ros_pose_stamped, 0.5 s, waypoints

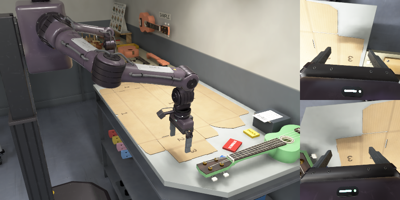R 461 -460 70, 0 7 -100, 0 100 7, 110. L 458 456 69, 0 -7 -100, 0 100 -7, 110. Base. Camera -23 -1274 683, 37 83 -41, 91 -41 -2
right_pose: {position: {x: 0.4611, y: -0.4604, z: 0.0698}, orientation: {x: -0.001, y: 0.999, z: 0.034, w: 0.002}}
right_gripper: {position: 0.1100}
left_pose: {position: {x: 0.4585, y: 0.4559, z: 0.0693}, orientation: {x: 0.000, y: -0.999, z: 0.035, w: 0.001}}
left_gripper: {position: 0.1100}
base: {forward: 0.0000, left: 0.0000, turn_left: 0.000}

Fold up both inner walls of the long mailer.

right_pose: {position: {x: 0.5052, y: -0.4592, z: 0.0276}, orientation: {x: -0.001, y: 0.999, z: 0.034, w: 0.002}}
left_pose: {position: {x: 0.5024, y: 0.4542, z: 0.0269}, orientation: {x: 0.000, y: -0.999, z: 0.035, w: 0.000}}
base: {forward: 0.0006, left: -0.0002, turn_left: -0.001}
